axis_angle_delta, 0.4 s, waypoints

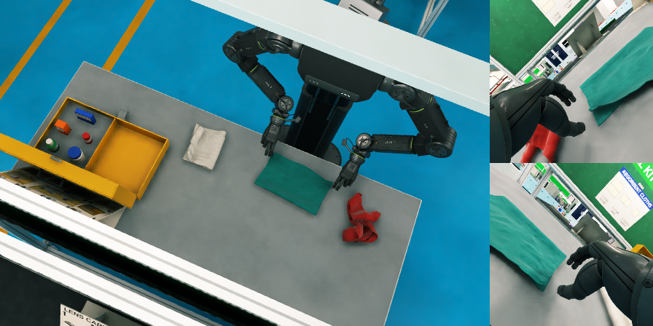R 238 -131 52, 42 1 -91, 91 4 42, 40, tips 12 13 105, 20 66 105, 5 66 105, -8 34 56, -18 33 50. L 255 180 47, 42 -6 -91, -90 12 -42, 40, tips 12 -13 104, 20 -65 105, 6 -66 105, -8 -34 55, -18 -33 50. Base. Camera 1051 -12 1894, -36 -10 -93, -40 92 6

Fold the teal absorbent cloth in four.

right position: 0.7 2.0 5.0; rotation: -0.12 0.56 0.82 15.0; gripper: 4.0; thumb: 0.0 0.0 0.0; index: 0.0 0.0 0.0; middle: 0.0 0.0 0.0; ring: 0.0 0.0 0.0; little: 0.0 0.0 0.0
left position: 2.6 0.2 5.3; rotation: 0.19 0.65 -0.74 12.4; gripper: 4.0; thumb: 0.0 0.0 0.0; index: 0.0 0.0 0.0; middle: 0.0 0.0 0.0; ring: 0.0 0.0 0.0; little: 0.1 0.0 0.0
